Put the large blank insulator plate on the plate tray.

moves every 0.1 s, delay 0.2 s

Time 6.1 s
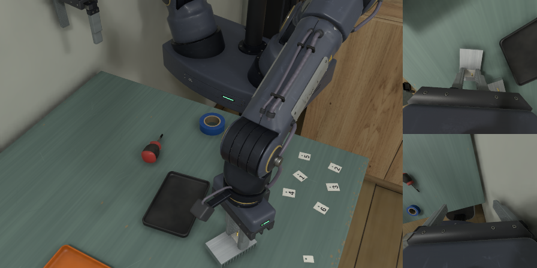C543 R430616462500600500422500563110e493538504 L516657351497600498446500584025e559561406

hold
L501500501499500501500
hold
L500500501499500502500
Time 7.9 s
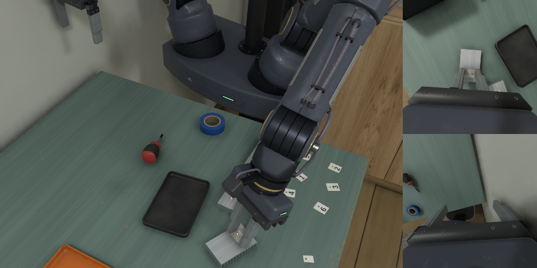C543 R430616462500600500422500563110e493538504 L516657351469593480446500584025e573555412

L500497501
L499495501502500497500
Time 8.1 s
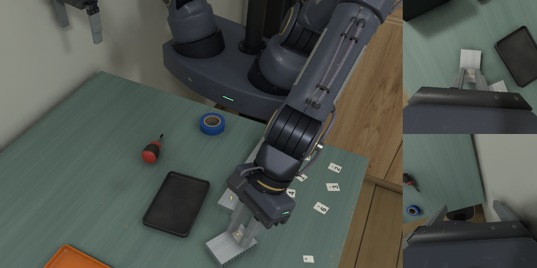C543 R430616462500600500422500563110e493538504 L516656351468592479446500584025e574555413

L500493501504500495500
L500494501503500495500
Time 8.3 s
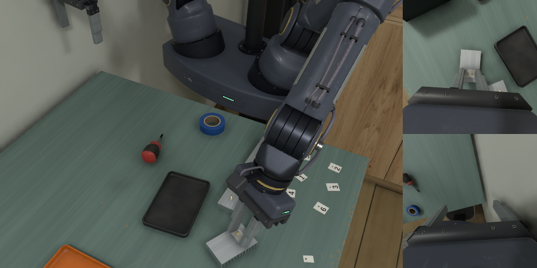C543 R430616462500600500422500563110e493538504 L516656351469593480446500584025e573555413

hold
hold
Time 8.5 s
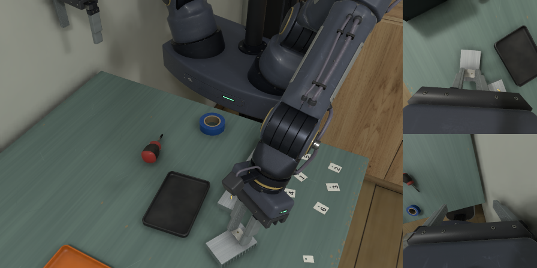C543 R430616462500600500422500563110e493538504 L516655351473595483446500584025e572555413

hold
L500494501502500497500
